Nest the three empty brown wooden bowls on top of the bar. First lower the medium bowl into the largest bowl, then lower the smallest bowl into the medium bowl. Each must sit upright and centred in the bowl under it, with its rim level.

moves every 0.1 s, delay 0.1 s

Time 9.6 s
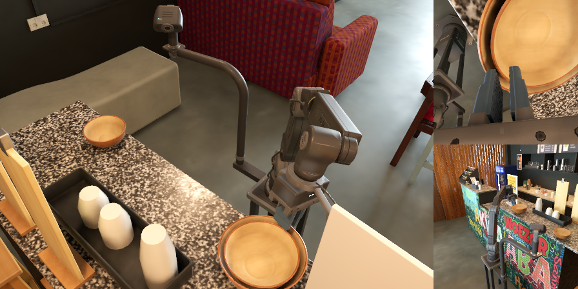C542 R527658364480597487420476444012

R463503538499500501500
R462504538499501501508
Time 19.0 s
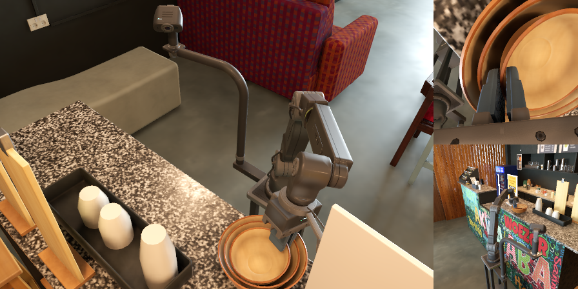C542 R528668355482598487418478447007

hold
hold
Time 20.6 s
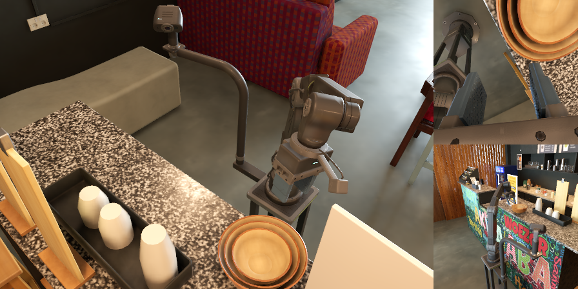C542 R533648374482598488418479446060

R501499503500500500534
hold
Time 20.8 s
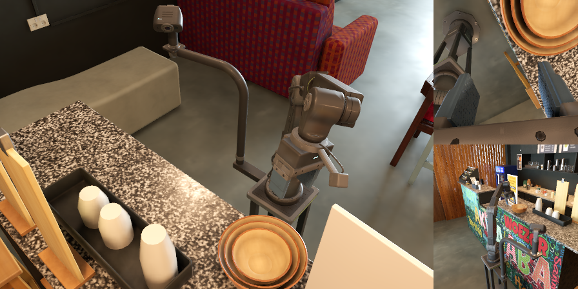C542 R534648374482598488418479446078

hold
hold
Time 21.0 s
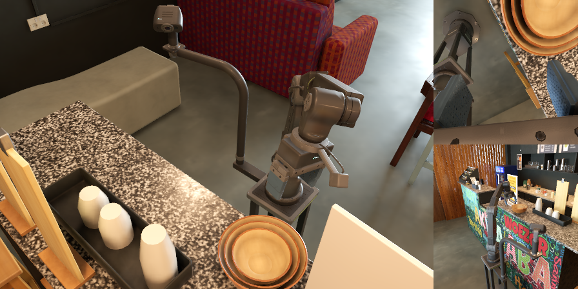C542 R534648374482598488418479446094

hold
hold
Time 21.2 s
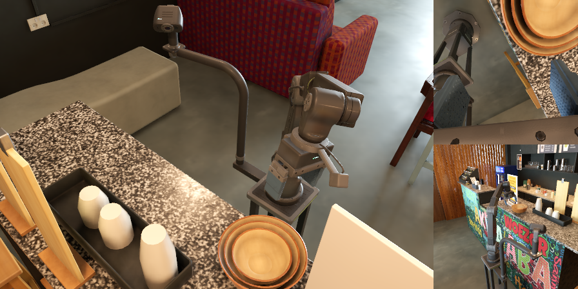C542 R534648374482598488418479446094

hold
hold
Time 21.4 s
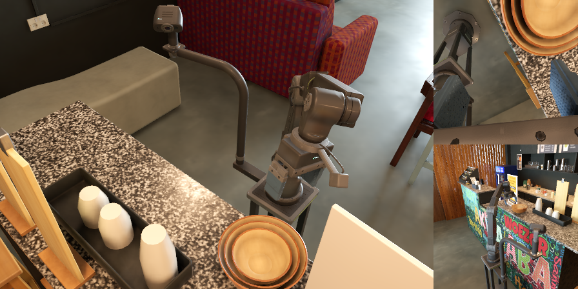C542 R534648374482598488418479446094

hold
hold
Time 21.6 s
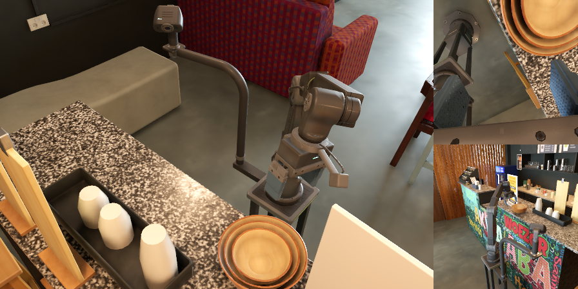C542 R534648374482598488418479446094

hold
hold
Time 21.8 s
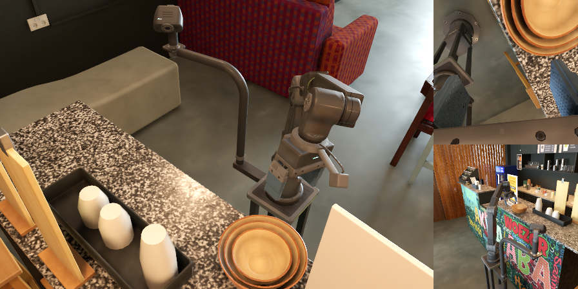C542 R534648374482598488418479446094

done
